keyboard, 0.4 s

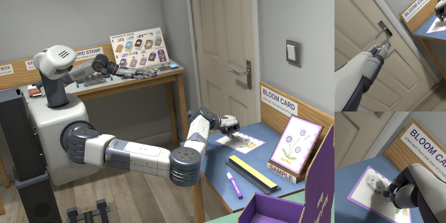R 181 721 1395, 28 94 21, 75 -35 56, 0, tips 8 47 122, 19 44 123, 6 43 74, -10 40 66, -21 39 59. L -219 563 1716, 34 94 1, -94 34 -3, 29, tips 55 -104 74, 27 -143 97, 4 -153 102, -17 -145 97, -40 -123 85. Base. Camera 757, -5 38 92, 99 13 0

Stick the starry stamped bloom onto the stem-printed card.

R> d2 r1 w4 k1 q2 j2 thumb -1 -7 -1 index 2 7 2 middle 0 0 -2 ring 0 0 -2
